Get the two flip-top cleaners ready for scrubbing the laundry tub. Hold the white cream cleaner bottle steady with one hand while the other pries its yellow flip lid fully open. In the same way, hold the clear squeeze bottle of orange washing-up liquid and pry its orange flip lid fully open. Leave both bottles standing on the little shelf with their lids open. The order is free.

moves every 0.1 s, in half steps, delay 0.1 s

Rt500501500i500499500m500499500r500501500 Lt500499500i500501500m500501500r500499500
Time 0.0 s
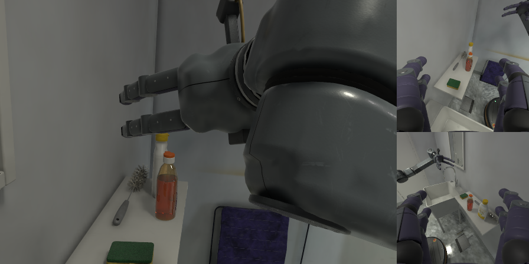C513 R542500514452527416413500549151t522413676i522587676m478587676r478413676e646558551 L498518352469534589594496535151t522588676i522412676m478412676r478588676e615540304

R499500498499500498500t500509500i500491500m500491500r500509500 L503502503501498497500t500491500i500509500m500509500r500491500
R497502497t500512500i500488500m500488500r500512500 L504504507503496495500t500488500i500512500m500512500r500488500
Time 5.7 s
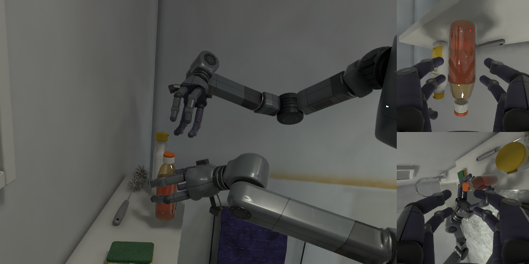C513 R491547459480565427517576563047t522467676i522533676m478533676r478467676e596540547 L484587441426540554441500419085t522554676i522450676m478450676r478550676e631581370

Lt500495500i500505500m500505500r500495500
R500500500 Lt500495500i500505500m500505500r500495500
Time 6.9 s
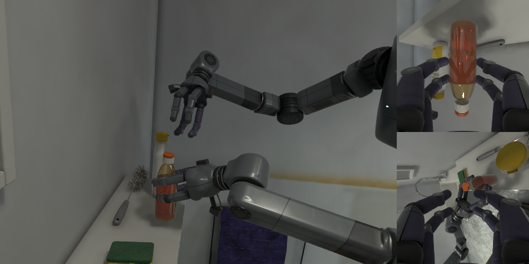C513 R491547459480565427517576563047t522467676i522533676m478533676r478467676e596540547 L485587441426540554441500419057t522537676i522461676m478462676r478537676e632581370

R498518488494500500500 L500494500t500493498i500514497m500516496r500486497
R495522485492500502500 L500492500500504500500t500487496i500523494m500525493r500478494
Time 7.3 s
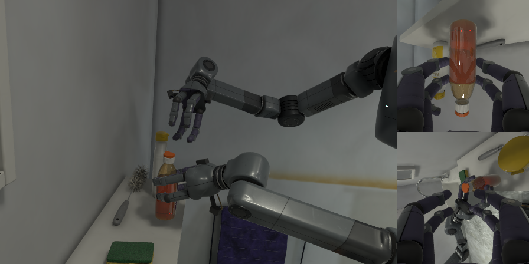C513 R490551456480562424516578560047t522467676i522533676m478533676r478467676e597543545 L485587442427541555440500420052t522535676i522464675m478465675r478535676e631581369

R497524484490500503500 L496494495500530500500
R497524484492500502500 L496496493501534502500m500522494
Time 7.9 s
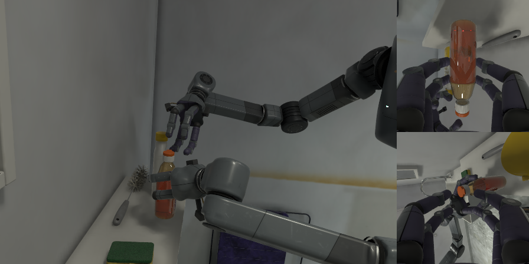C513 R489558452479556420515583554047t522467676i522533676m478533676r478467676e599548542 L484586441449541576417500444050t522534675i522465675m478466675r478534675e617576358

L502508499500508500500
L502508499
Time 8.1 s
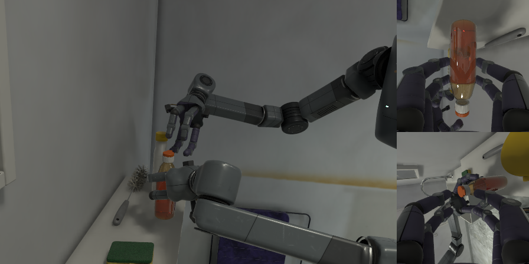C513 R489558452479555419514584553047t522467676i522533676m478533676r478467676e599549542 L484586441455541579413500450050t522534675i522465675m478466675r478534675e614575357

L500504500
hold
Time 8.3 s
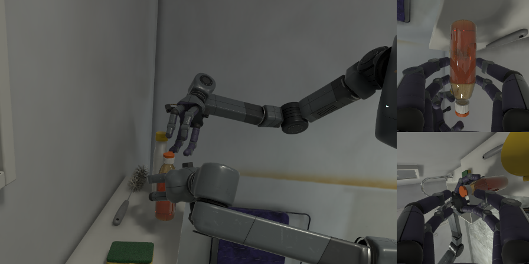C513 R489558452478555419514584553047t522467676i522533676m478533676r478467676e599548542 L484587441456541580412499452050t522534675i522465675m478466675r478534675e614575357

hold
hold
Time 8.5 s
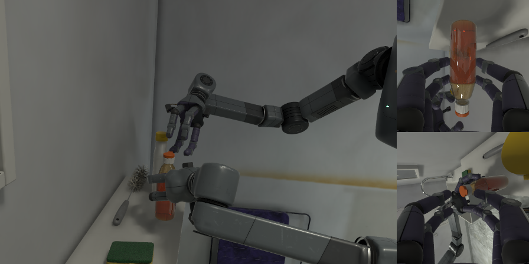C513 R489558452478555419514584553047t522467676i522533676m478533676r478467676e599548542 L484587441456541580412499452050t522534675i522465675m478466675r478534675e614575358

R499500490 L501504497
R498498480
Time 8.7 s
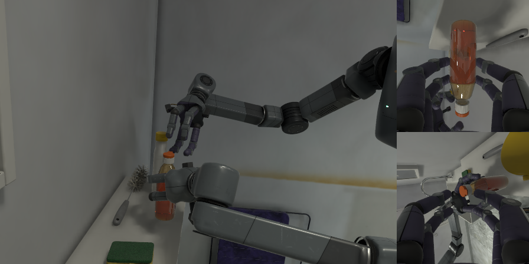C513 R489558451478555419514584553047t522467676i522533676m478533676r478467676e599549542 L484587441456541580412499452050t522534675i522465675m478466675r478534675e614575358

R498498473
R497498471
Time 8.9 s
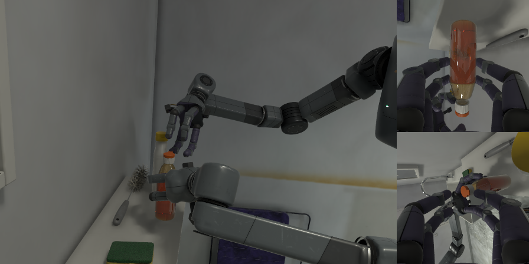C513 R489558449479555419514584553047t522467676i522533676m478533676r478467676e599549541 L484587441456541580412499452050t522534675i522465675m478466675r478534675e614575358

R497494476
R499492484498500501500
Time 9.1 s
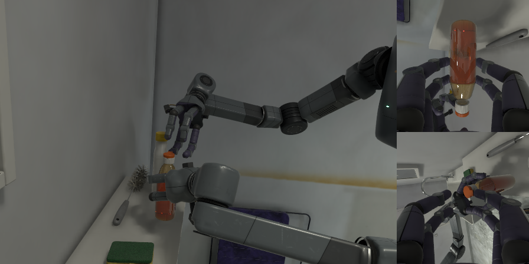C513 R489558446479555419514584553047t522467676i522533676m478533676r478467676e597549540 L484587441456541580412499452050t522534675i522465675m478466675r478534675e614575358

R500488492494500502500
R501482496490500503500i500498500
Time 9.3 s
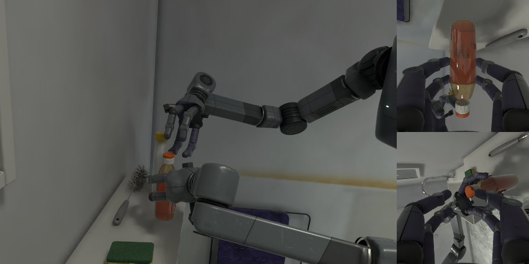C513 R489557444478554419514584552049t522467676i522535676m478533676r478467676e597549539 L484587441455540580413500451050t522534675i522465675m478466675r478534675e614575357

R501480497490500503500i500496500
R501480497490500503500i500494500
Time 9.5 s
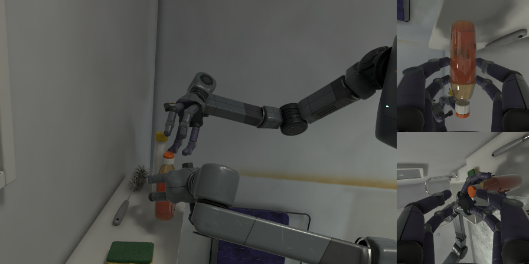C513 R489555444478551417513586549051t522467676i522537676m478533676r478467676e597549539 L484587441455540580413500451050t522534675i522465675m478466675r478534675e614575358

R499478498489500504500i500493499
R499478498489500504500i500490498
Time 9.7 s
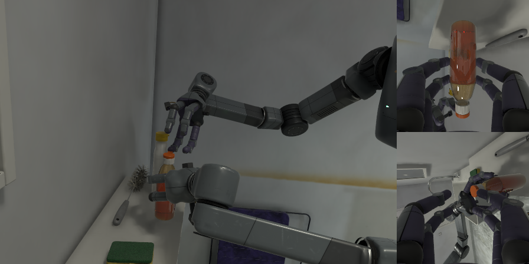C513 R489553444477548415513588546055t522467676i522541678m478533676r478467676e598550539 L484587441455540580413500451050t522534675i522465675m478466675r478534675e614575358

R501480497490498503500i500486497
R502480499i500482497
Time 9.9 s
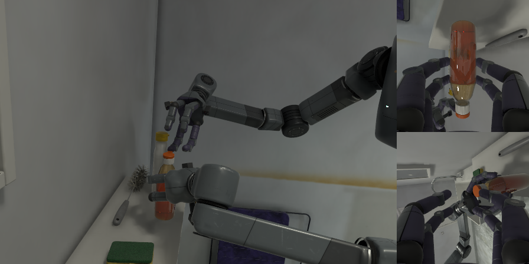C513 R489551444477544413512590543055t522467676i522541677m478533676r478467676e599551539 L484587441455540580413500451050t522534675i522465675m478466675r478534675e614575358

R502494499498500501500i500489498
Ri500496499
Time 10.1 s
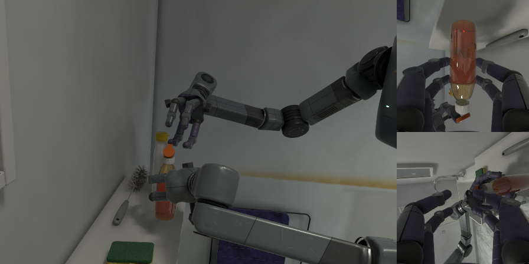C513 R489549444477543413511590542043t522467676i522529675m478533676r478467676e599551538 L484587441456540580412500452050t522534675i522465675m478466675r478534675e614575358

R498502501i500503501
Ri500506501
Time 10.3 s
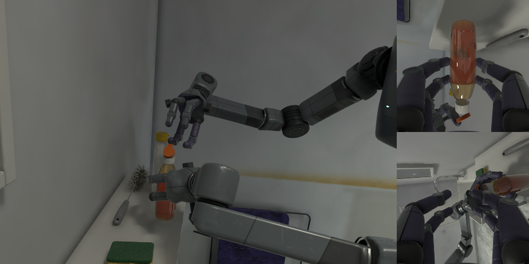C513 R489549444477543413511590541040t522467676i522526674m478533676r478467676e599551538 L484587441456540580412499452050t522534675i522465675m478466675r478534675e614575358

Ri500506501
R501506502502500499500
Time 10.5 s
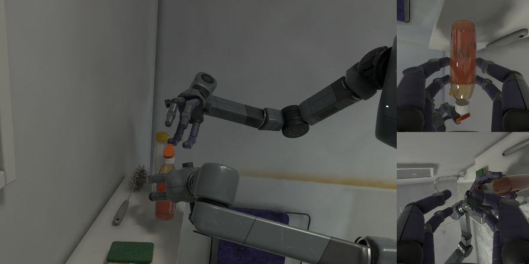C513 R489549444477543413511590541044t522467676i522530675m478533676r478467676e599551538 L484587441456540580412499452050t522534675i522465675m478466675r478534675e614575358

R501512502506500498500i500503501
R498516494513500496500
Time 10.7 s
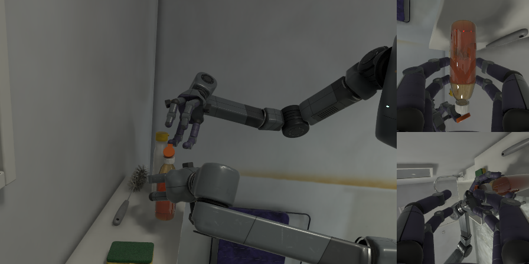C513 R489550444477544413512590542046t522467676i522532676m478533676r478467676e599551538 L484587441456540580412499452050t522534675i522465675m478466675r478534675e614575358

R498516486517500495500i500501500
R495510472517500495500e473486487
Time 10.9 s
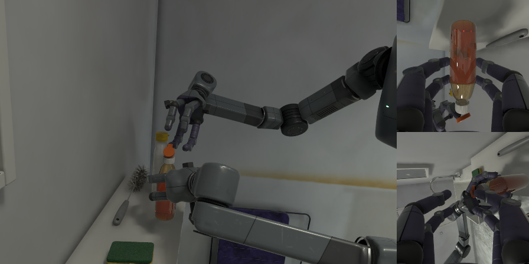C513 R489552443478549416513587547047t522467676i522533676m478533676r478467676e598550539 L484587441456541580412499452050t522534675i522465675m478466675r478534675e614575358

R494502460516500497500
R495496456516500497500
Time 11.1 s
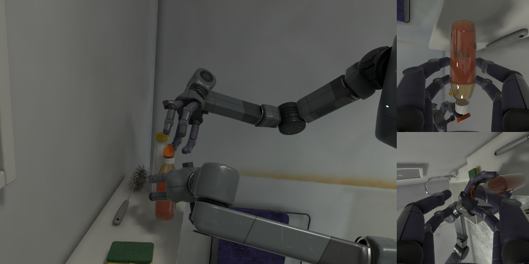C513 R488553440479555419515584553047t522467676i522534676m478533676r478467676e595548538 L484587441455541580413499452050t522534675i522465675m478466675r478534675e614575358

R495492456515500495500i500499500
R494496462513500496500
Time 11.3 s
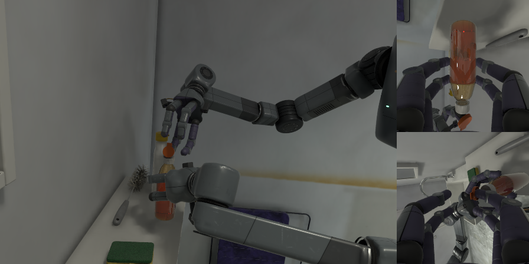C513 R488553435479560422516580557048t522467676i522534676m478533676r478467676e591546535 L484587441455540580413499452050t522534675i522465675m478466675r478534675e614575358

R496504468512500498500
R497508478i500498500
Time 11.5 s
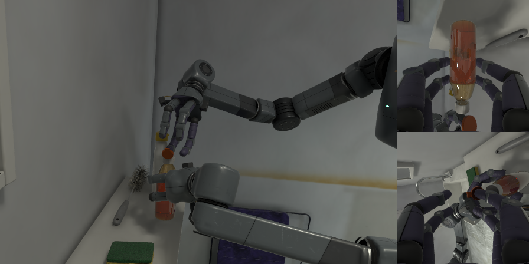C513 R487553431480564426517577562048t522467676i522534676m478533676r478467676e587544533 L484587441455540580413499452050t522534675i522465675m478466675r478534675e614575358

R500506487504500499500i500498500
R500504494
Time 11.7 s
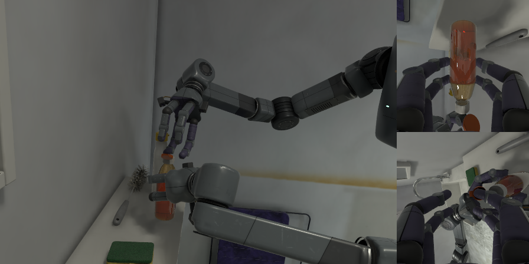C513 R487554429480565427517576563047t522467676i522533676m478533676r478467676e585543532 L484587441455540580413499452050t522534675i522465675m478466675r478534675e614575358

R500500500
R500496508
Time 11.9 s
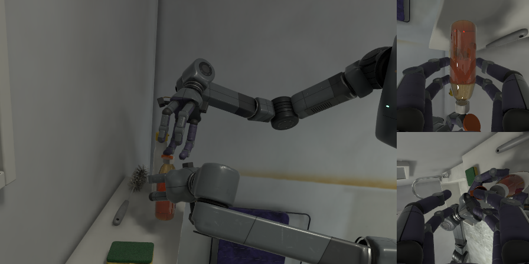C513 R487554429481566427517575564045t522467676i522532676m478533676r478467676e585543531 L484587441455540580413499452050t522534675i522465675m478466675r478534675e614575358

R501492516i500501500
R503482529
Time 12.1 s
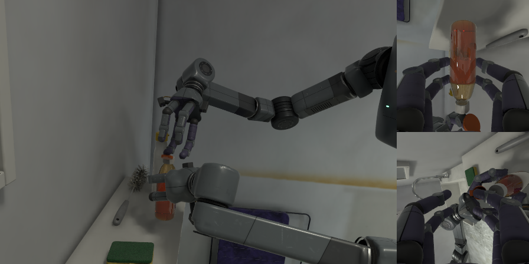C513 R487554430481566427517575564045t522467676i522532676m478533676r478467676e585543532 L484587441456540580412499452050t522534675i522465675m478466675r478534675e614575358

R505472536
R504466539i500501500
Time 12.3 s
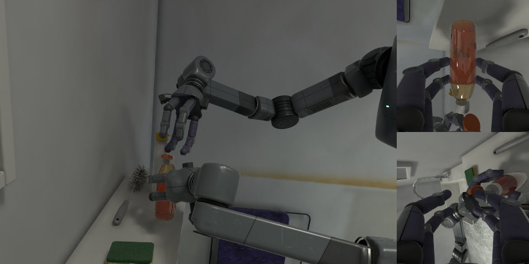C513 R487551434481566427517575564046t522467676i522532676m478533676r478467676e586542533 L484587441456540580412499452050t522534675i522465675m478466675r478534675e614575358

R502466535
R502478520
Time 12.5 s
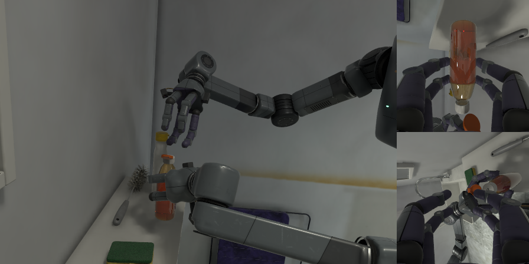C513 R488547438480566427517575564046t522467676i522533676m478533676r478467676e586541536 L484587441456541580412499452050t522534675i522465675m478466675r478534675e614575358

hold
R499502498
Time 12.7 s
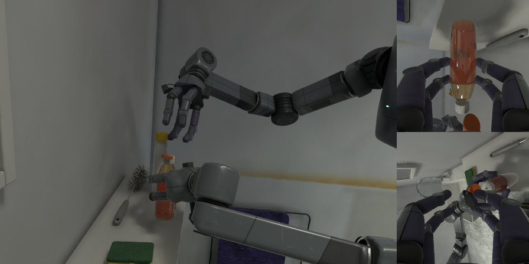C513 R488546440481566427517575564047t522467676i522533676m478533676r478467676e587540537 L484587441456541580412499452050t522534675i522465675m478466675r478534675e614575358

hold
hold
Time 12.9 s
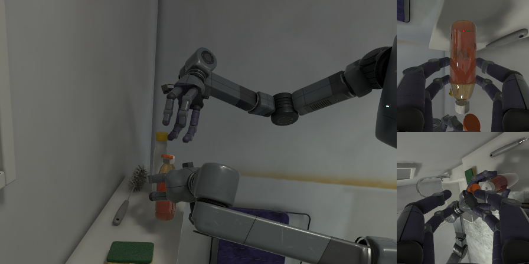C513 R488546440481566427517575564047t522467676i522533676m478533676r478467676e587540537 L484587441456541580412499452050t522534675i522465675m478466675r478534675e614575358

hold
R506502505499502498500t500492500i500508500m500509500r500491500 L499502498500500500500t500492498i500510498m500511498r500488498
R509504510498504494500t500483500i500517500m500517500r500483500 L499500498t500499500i500501500m500501500r500499500
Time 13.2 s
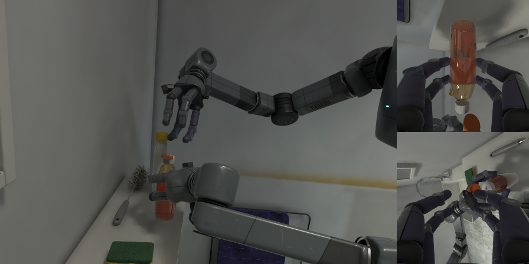C513 R488546440481566427517575564047t522467676i522533676m478533676r478467676e587540537 L484587441456541580412499452050t522534675i522465675m478466675r478534675e614575358

R516504518495506491500t500476500i500524500m500524500r500476500 L501498497t500502500i500499500m500499500r500501500
R525504526493506490500m500519500r500481500 Lt500503500i500498500m500498500r500503500
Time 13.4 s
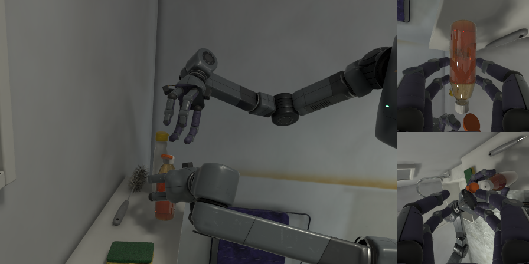C513 R489546441481566427520575563060t522460676i522539676m478540676r478460676e588540538 L484587441456540580412499452051t522535675i522464675m478465676r478535676e614575357

R534508535491510486500i500512500 Lt500504500i500497500m500497500r500503500
R541512546490512482500 Lt500508500i500493500m500493500r500508500
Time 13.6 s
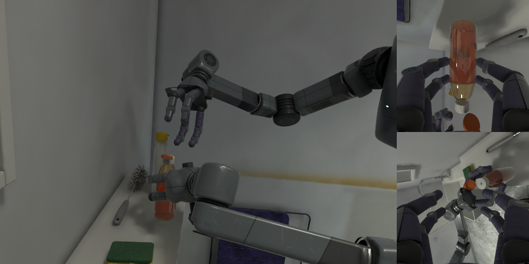C513 R492547443482565426524576560090t522445676i522554676m478554676r478446676e591541541 L484587441456541580412499452055t522537676i522463676m478463676r478537676e614575357

R548512552487514479500e557516537 L504496492t500516500i500484500m500483500r500518500
R553512555486514475500 L512490484t500520500i500480500m500479500r500521500
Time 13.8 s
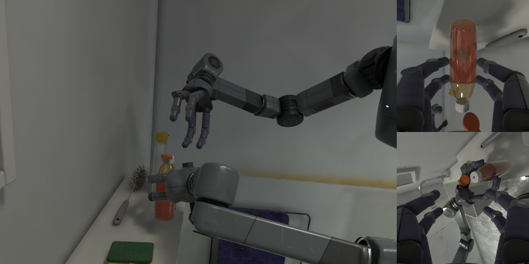C513 R496548448482563425532576556097t522442676i522558676m478558676r478442676e596542545 L484587441456541580412499452060t522540676i522460676m478461676r478539676e614575357

R555514554486514475500 L520482469m500484500r500516500
R553514555486514475500 L526474456499500503500
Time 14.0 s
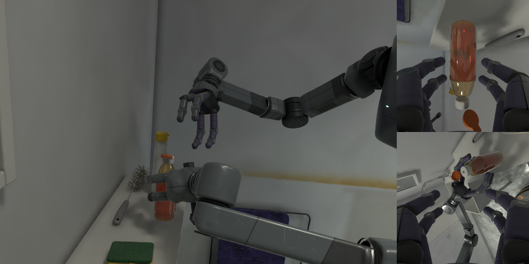C513 R502549455483560422543576550097t522442676i522558676m478558676r478442676e603544550 L485586439455541580413499451084t522552676i522449676m478449676r478552676e615575356

R549514556488512474500 L530462449497498505500
R543514556487512473500 L532446448494498508500
